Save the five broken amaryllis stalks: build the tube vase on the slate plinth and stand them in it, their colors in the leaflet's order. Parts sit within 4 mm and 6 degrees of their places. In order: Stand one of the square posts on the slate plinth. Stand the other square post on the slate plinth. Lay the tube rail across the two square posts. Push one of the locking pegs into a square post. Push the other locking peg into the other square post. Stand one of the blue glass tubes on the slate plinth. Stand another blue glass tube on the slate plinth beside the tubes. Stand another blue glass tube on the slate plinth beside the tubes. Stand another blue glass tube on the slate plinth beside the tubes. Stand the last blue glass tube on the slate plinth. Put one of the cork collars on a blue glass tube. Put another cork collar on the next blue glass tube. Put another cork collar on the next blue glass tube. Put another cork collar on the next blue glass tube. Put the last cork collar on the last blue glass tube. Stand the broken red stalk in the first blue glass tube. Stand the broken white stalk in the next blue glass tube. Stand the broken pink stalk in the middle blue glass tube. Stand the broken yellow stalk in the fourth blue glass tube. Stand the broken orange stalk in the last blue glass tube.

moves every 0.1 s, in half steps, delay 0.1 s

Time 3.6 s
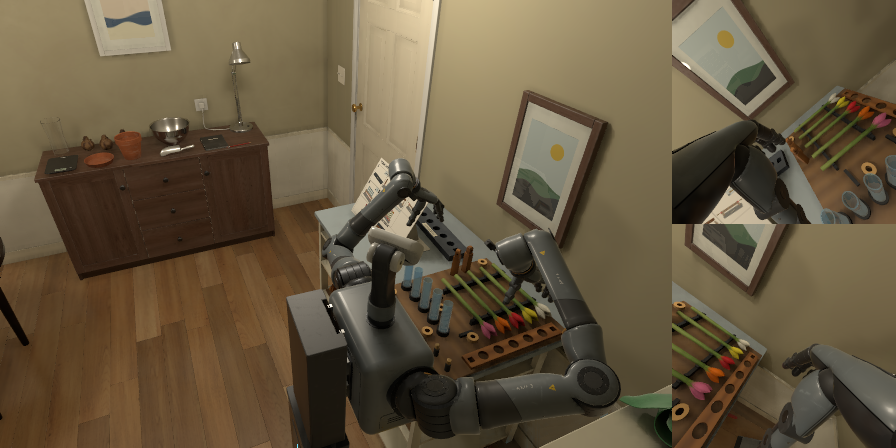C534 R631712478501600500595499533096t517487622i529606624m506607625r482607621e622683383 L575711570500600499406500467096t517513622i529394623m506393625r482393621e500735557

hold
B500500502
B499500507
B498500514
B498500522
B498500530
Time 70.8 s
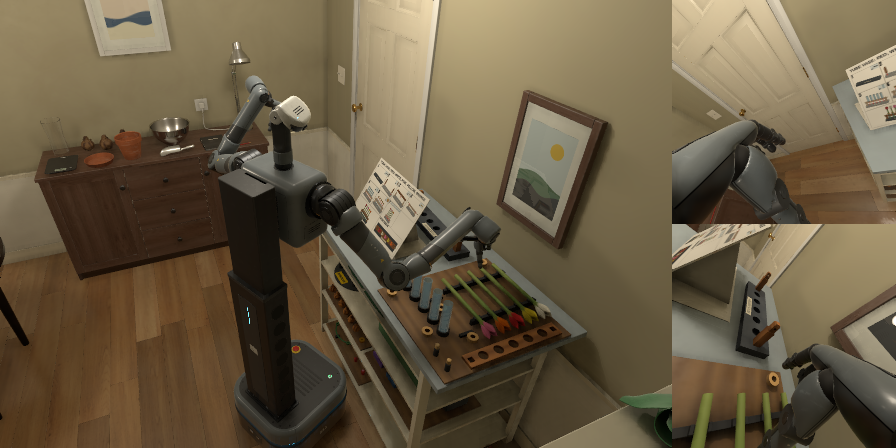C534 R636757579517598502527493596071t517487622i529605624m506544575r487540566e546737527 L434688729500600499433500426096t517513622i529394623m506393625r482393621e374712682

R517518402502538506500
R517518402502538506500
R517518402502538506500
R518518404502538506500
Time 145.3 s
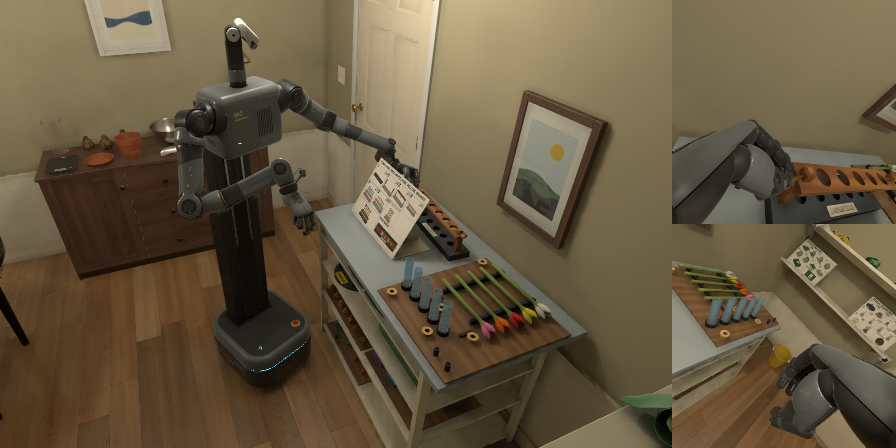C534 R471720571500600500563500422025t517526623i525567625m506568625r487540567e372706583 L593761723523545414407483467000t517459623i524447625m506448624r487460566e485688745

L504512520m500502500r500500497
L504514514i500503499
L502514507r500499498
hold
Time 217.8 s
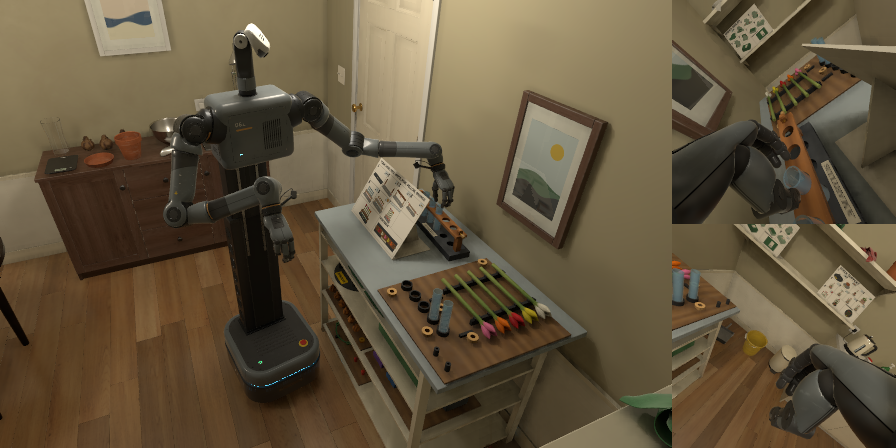C534 R458720534500600500541500409025t517526623i525567625m506568625r487540567e365706570 L612753669501600499453501588039t516481623i526426625m506425625r487460567e517694689

hold
hold
R498484500 L500474500
R500464500 L500446500
R500444500 L500422500
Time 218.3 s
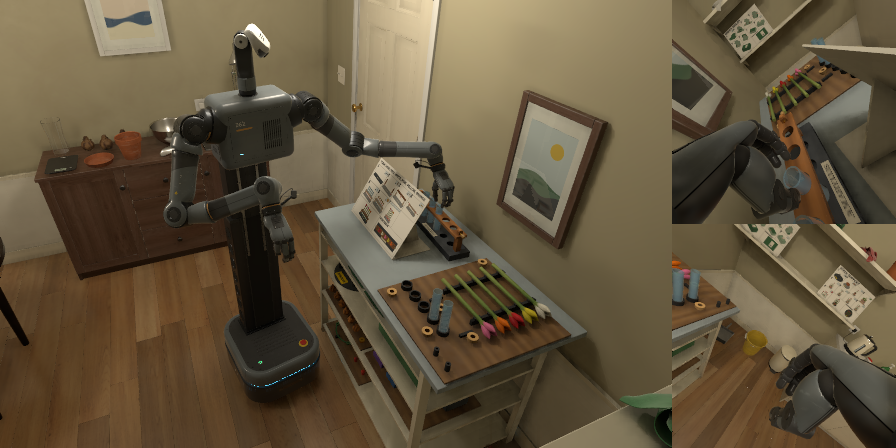C534 R458719534500600500541500409025t517526623i525567625m506568625r487540567e365706570 L613751669501600499453501588039t516481623i526426625m506425625r487460567e516694690

R500432500 L502406502502502498500
R500430500 L510394503507506492500
R500436500 L514390505509508489500
R500450498 L514390505511508489500e517474511
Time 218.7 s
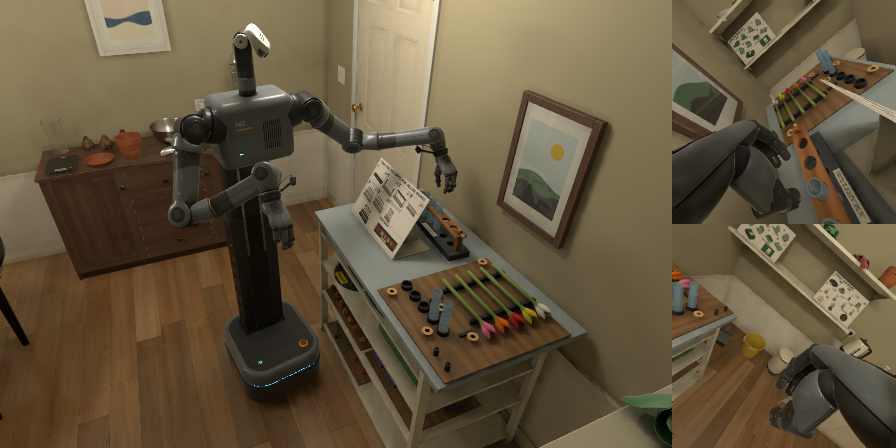C534 R458706534500600500541500409025t517526623i525567625m506568625r487540567e371705566 L614732670504600502455500589039t516481623i526426625m506425625r487460567e516691695

R500466498 L514390505511508489500
R500482500 L510390501511508487500
L502390500513508487500
L496390500515508487500
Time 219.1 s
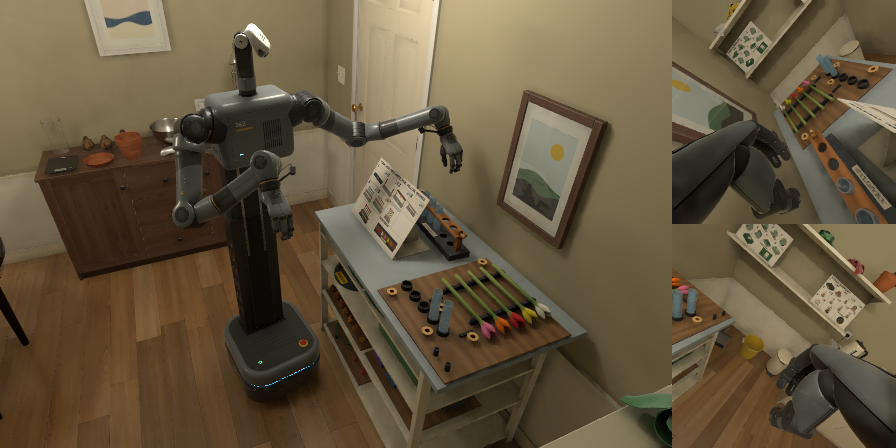C534 R458698534500600500541500409025t517526623i525567625m506568625r487540567e375703564 L617708671514599509460497592039t516481623i526426625m506425625r487460567e520685697

R498500500 L492388497515508487500
L488390493515508485500
L485392491515508485500
L481400491515506487500
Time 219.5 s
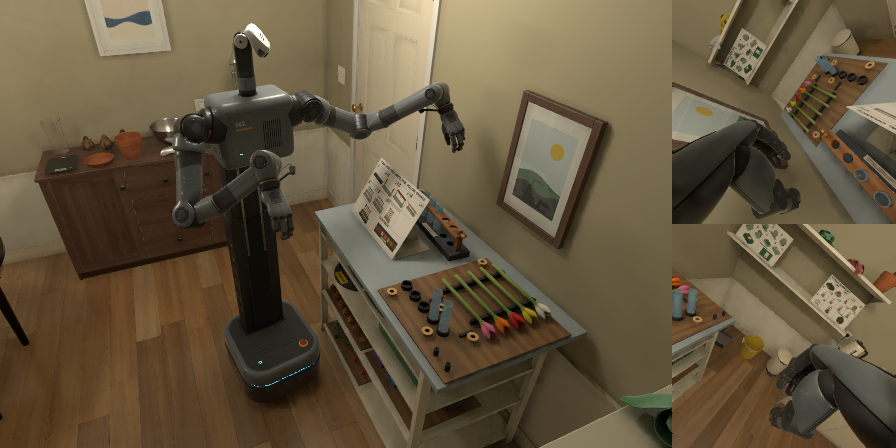C534 R458698534500600500541500409025t517526623i525567625m506568625r487540567e375703564 L616683671525595519465491593039t516481623i526426625m506425625r487460567e524677700

L480408493515506489500
L484430495513504491500
L488452495508502493500
L494476498
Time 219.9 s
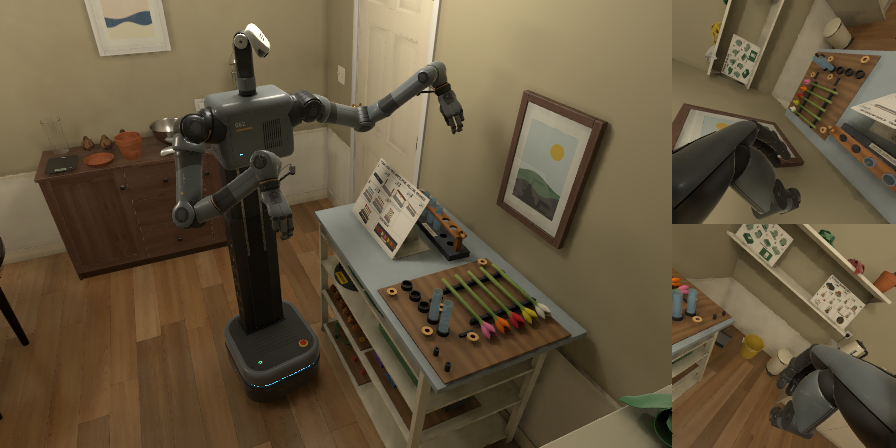C534 R458698534500600500541500409025t517526623i525567625m506568625r487540567e375703564 L613664669535590528468484593039t516481623i526426625m506425625r487460567e527670702

hold
hold
hold
hold
